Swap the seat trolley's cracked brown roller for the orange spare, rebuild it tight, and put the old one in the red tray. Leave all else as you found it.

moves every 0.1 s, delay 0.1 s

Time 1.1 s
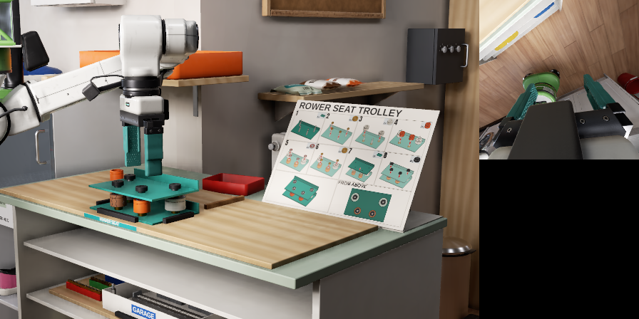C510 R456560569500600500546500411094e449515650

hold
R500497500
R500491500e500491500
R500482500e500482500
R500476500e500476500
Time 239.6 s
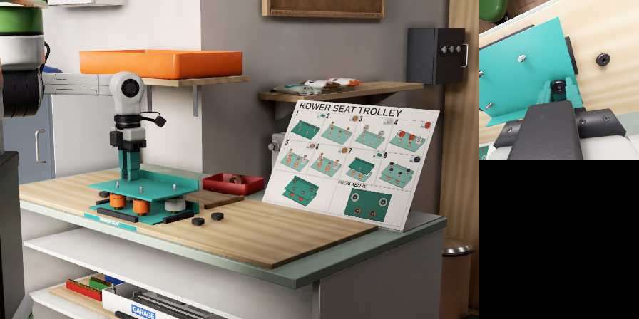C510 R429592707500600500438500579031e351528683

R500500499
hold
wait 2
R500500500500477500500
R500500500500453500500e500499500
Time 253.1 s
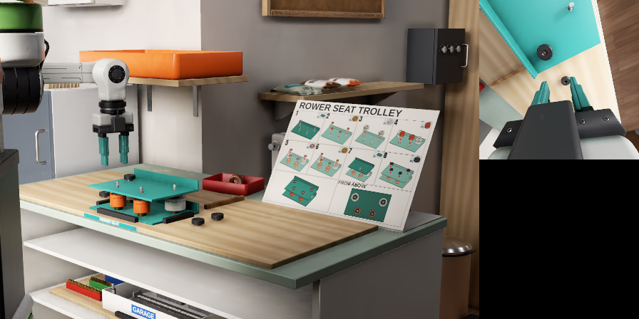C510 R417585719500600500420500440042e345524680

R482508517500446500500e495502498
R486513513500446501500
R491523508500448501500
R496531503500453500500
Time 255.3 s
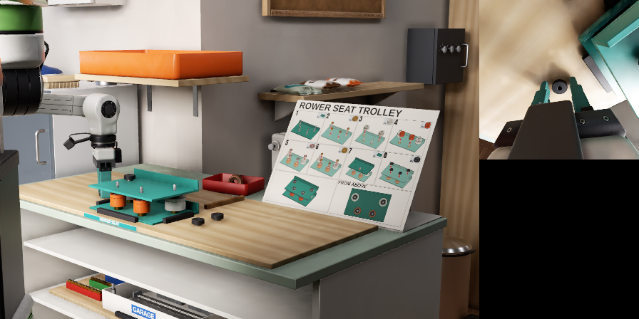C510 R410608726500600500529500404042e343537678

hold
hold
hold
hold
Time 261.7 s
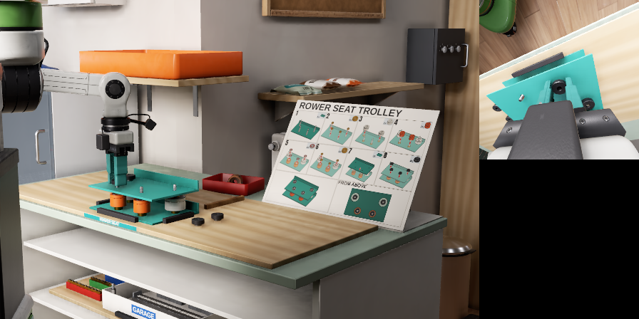C510 R425591687500600500448500586027e343523679

R501502501500503500500
hold
hold
R501502501500500500510
R501502501500500500508
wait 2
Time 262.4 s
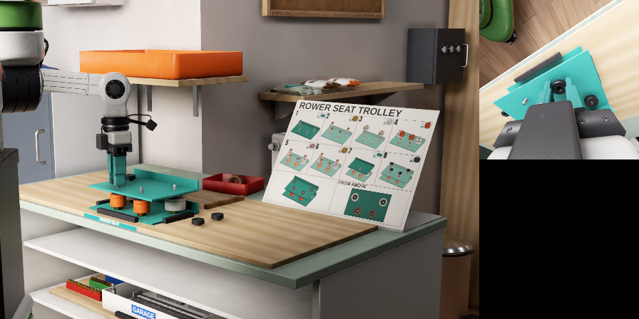C510 R425591687500600500454500589027e343523679

hold
R500500499
R500499499500488500500
R500499500501465500500
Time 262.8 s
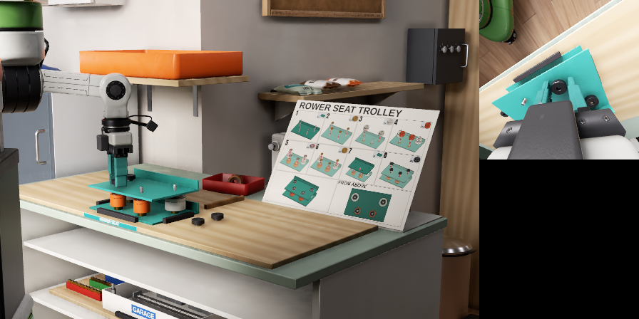C510 R425592688500600500454500589035e344524679

R500499500501448500500e499501500
R500500499500442500500
R500500500500441500500
R500499500500441500500e500502500
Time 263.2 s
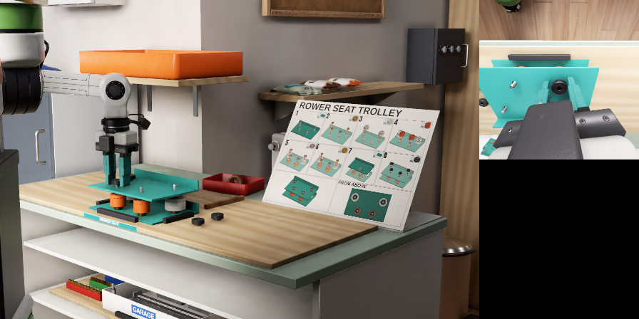C510 R425592687500600500410500544035e343525679

R500499500500441500500
R500499500500442500500
R500500500500442500500e498504499
R500500500500441500500
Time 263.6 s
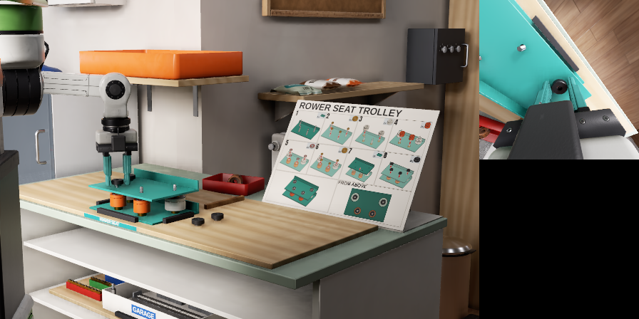C510 R425592687500600500404500472035e343527679

R500500500500441500500e501501500
R500501499500441500500
R500498499500441500500
R500499500500441500500e501503500
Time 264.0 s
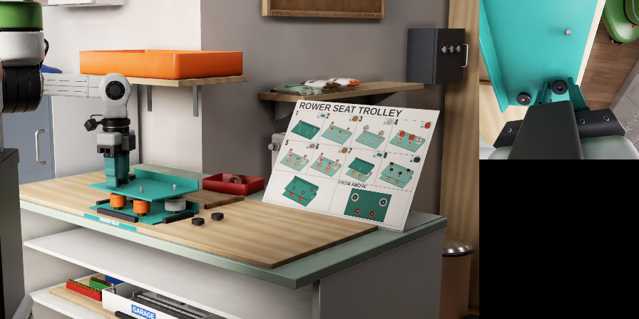C510 R425592687500600500467500405035e343528679

R500500500500442500500
R500499500500442500500
R500499500500441500500
R500500500500441500500e502503500
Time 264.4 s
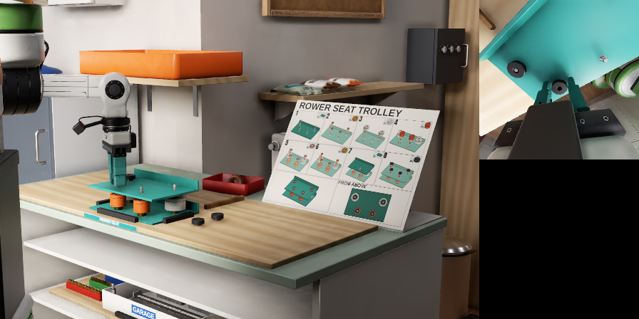C510 R425591687500600500549500413035e343530678

R500500499500441500500
R500499500500441500500
R500500500500442500500e499508499
R500500500500442500500
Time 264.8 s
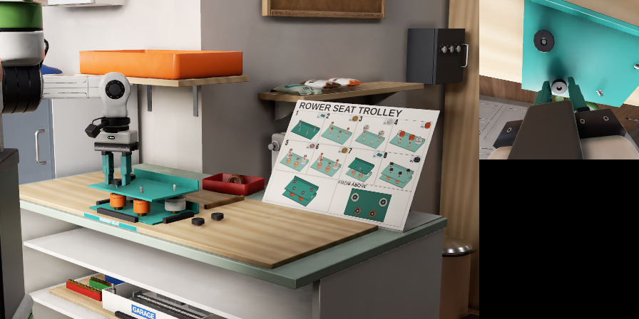C510 R425591687500600500595500469035e343532678

R500499500500441500500e499506499
R500499500500441500500
R500499500500441500500e499506499
R500500499500441500500
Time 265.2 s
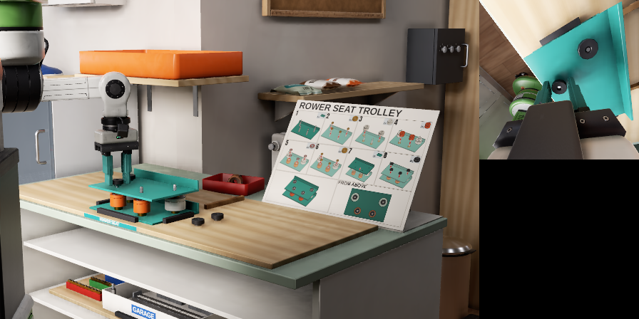C510 R425591687500600500581500559035e343535678

R500500500500454500480e499505499
R501500500500477500500
hold
hold
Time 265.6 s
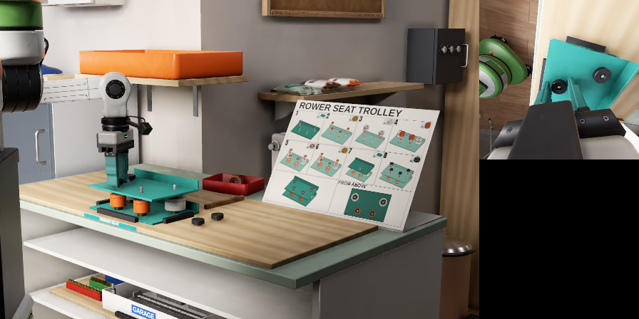C510 R425591688500600500530500595035e343537678

hold
hold
R500499500500512500500
R500499500500535500500
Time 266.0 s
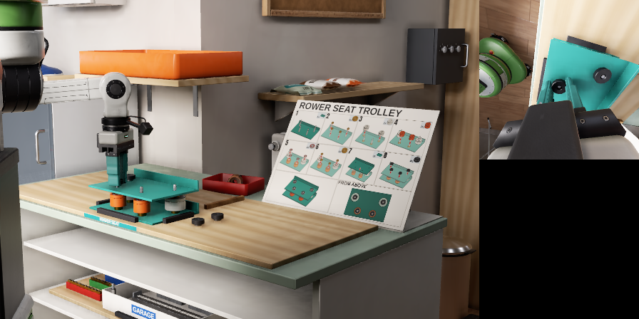C510 R425591687500600500530500595027e343537678

R500500500500552500500e498492501
R500500500500558500500
R500500500500559500500e499491501
R500500500500559500500
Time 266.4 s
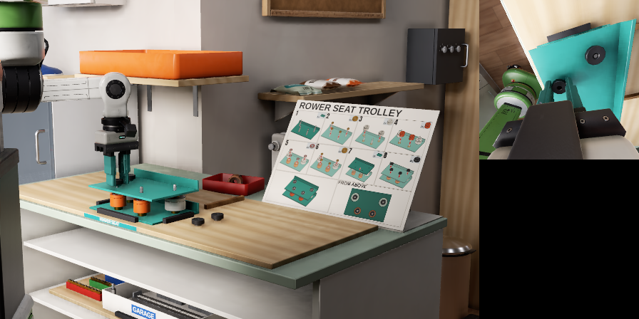C510 R425591687500600500581500559027e343535678

R500500500500559500500e500491501
R500500500500559500500
R500500500500558500500
R500500500500558500500e499494500
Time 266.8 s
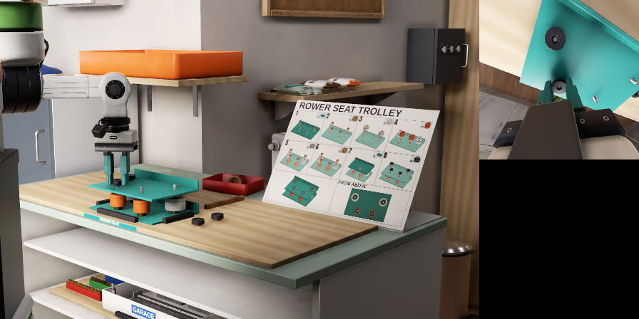C510 R425591687500600500599500489027e343532678

R500500500500559500500
R500500500500559500500
R500500500500559500500e502494501
R500500500500559500500
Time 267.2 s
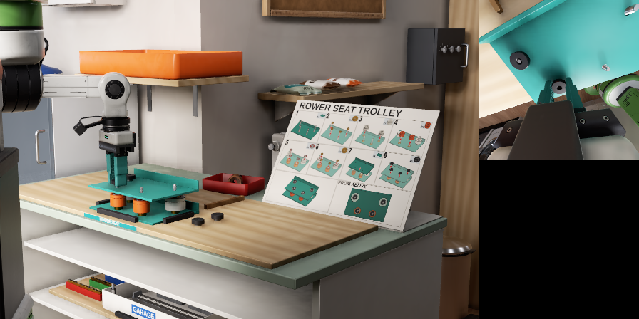C510 R425591687500600500549500413027e343530678

R500500500500559500500
R500500500500559500500e502493501
R500500500500559500500
R500500500500558500500
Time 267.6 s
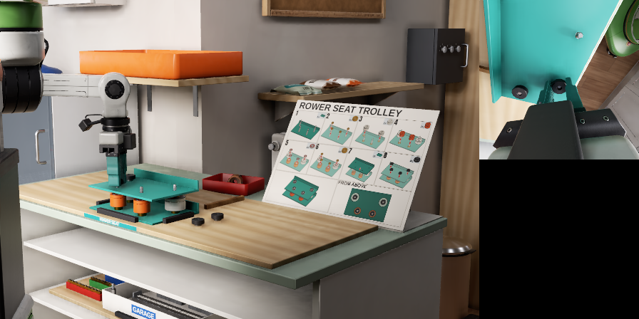C510 R425592687500600500467500406027e343528679

R500500500500558500500e500496500
R500500500500559500500
R500500500500559500500
R500500500500559500500
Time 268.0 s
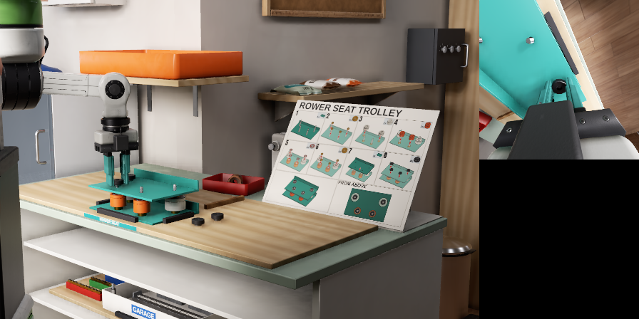C510 R425592687500600500407500462027e343526679

R500500500501559500500e502494501
R500500500500559500500
R500500500500559500500
R500500500500559500500e500495501
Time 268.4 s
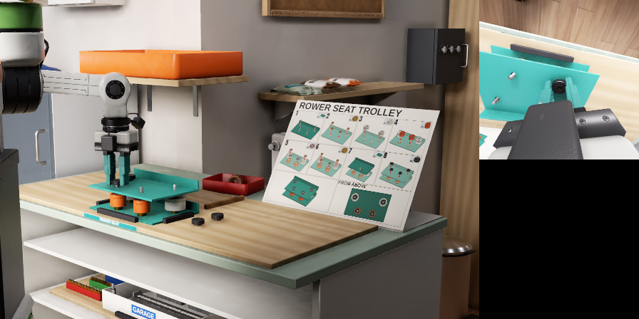C510 R425592687500600500410500544027e343525679

R500500500500546500510
R500500500500523500508
hold
R500500500500501500500
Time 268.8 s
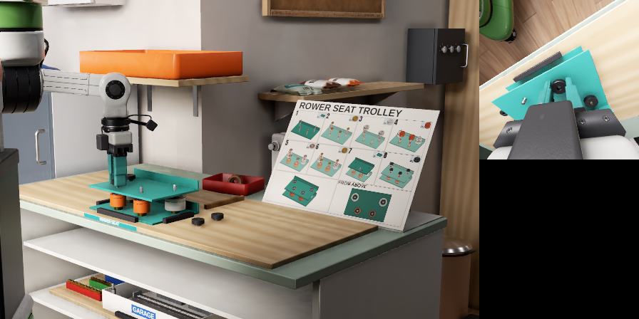C510 R425592687500600500453500588027e343524679

hold
hold
hold
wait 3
R500499500500476500500
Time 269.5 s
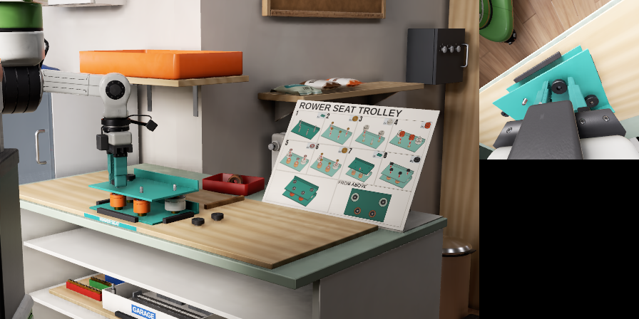C510 R425592687500600500454500589035e343524679

R500499500500453500500e499501500
R500500500500442500500
R500500499500441500500
R500500500500441500500e501502500
